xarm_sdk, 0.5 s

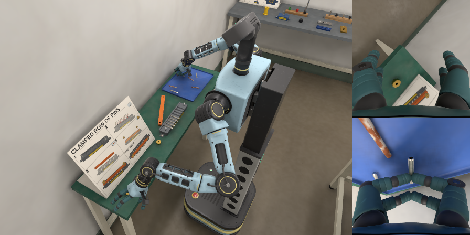R 588 -409 23, 39 -23 -89, 50 87 -1, 0, tips 19 -7 109, 19 8 110, -19 6 109, -19 -6 108. L 241 600 84, 23 50 -84, 50 68 54, 112, tips 19 66 131, 19 -66 131, -19 -66 131, -19 66 131. Base. Camera -191 911 1134, 37 -59 -72, -85 -53 1
right.set_servo_cartesian([587.8, -409.5, 23.2, -179.6, 27.0, 150.3])
right.set_gripper_position(0)
right.move_thumb(18.6, -6.8, 109.5)
right.move_index(18.6, 7.6, 109.7)
right.move_middle(-18.6, 5.6, 108.6)
right.move_ring(-18.6, -5.8, 108.4)
left.set_servo_cartesian([240.7, 599.6, 83.7, 147.2, -5.3, 147.1])
left.set_gripper_position(850)
left.move_thumb(18.6, 66.1, 131.1)
left.move_index(18.6, -66.0, 131.1)
left.move_middle(-18.6, -66.0, 131.1)
left.move_ring(-18.6, 66.1, 131.0)
base.move(0.0, 0.0, 0.0)

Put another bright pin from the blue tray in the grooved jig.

right.set_servo_cartesian([543.6, -315.8, 58.5, -179.8, 26.9, 158.6])
right.move_thumb(18.6, -0.3, 105.0)
right.move_index(18.6, -3.4, 101.2)
right.move_middle(-18.6, -2.9, 102.2)
right.move_ring(-18.6, 2.7, 101.9)
left.set_servo_cartesian([240.7, 599.6, 83.6, 147.3, -5.2, 147.1])
left.move_index(18.6, -66.2, 131.0)
left.move_middle(-18.6, -66.2, 131.0)
left.move_ring(-18.6, 66.2, 131.0)
base.move(0.0, -0.1, 0.0)
